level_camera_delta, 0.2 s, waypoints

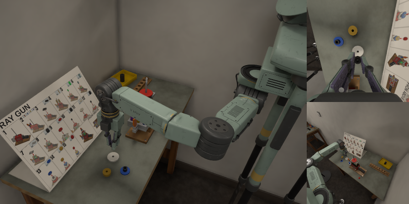R -119 709 658, 0 100 0, -93 0 38, 16. Base. Camera 1571, 4 61 79, 100 -6 0

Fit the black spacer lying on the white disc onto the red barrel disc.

R506449509500500500496 B500500500
